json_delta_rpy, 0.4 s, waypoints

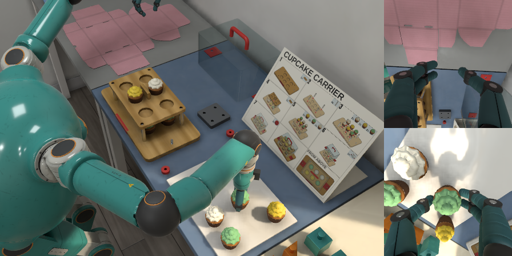R 475 -451 62, 1 -1 -100, 67 74 0, 47, tips 0 -35 146, 12 28 147, -12 29 147. L 625 399 202, -1 0 -100, 100 0 -1, 39, tips 0 28 145, 12 -28 147, -12 -28 147. Base. Camera 27 -941 1044, 35 59 -73, 86 -52 -1

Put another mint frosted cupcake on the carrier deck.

{"right": {"position": {"x": -0.5, "y": 74.5, "z": 43.8}, "rotation": {"roll": 0.1, "pitch": -0.2, "yaw": -1.6}, "grip": 0.24, "thumb": {"thumb_x": 0.0, "thumb_y": 5.5, "thumb_z": -1.3}, "index": {"index_x": 0.0, "index_y": -6.0, "index_z": -1.7}, "middle": {"middle_x": 0.0, "middle_y": -6.0, "middle_z": -1.7}}, "left": {"position": {"x": -0.2, "y": 0.2, "z": 0.1}, "thumb": {"thumb_x": 0.0, "thumb_y": 0.1, "thumb_z": 0.0}, "index": {"index_x": 0.0, "index_y": -0.1, "index_z": -0.1}, "middle": {"middle_x": 0.0, "middle_y": -0.1, "middle_z": -0.1}}}
